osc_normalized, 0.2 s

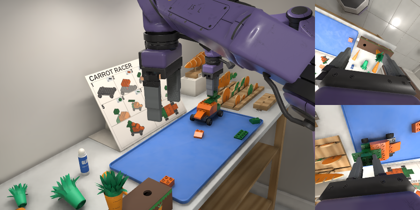R 502 -348 117, 0 0 -100, 24 97 0, 31. L 444 301 329, 0 0 -100, 0 100 0, 94. Camera 217 820 574, 39 -83 -40, -91 -40 -5

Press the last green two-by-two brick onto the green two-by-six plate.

[0.000, 0.000, 0.000, 0.000, 0.000, 0.000, 0.98, 0.000, 0.000, 0.000, 0.000, 0.000, 0.000, -1.00]
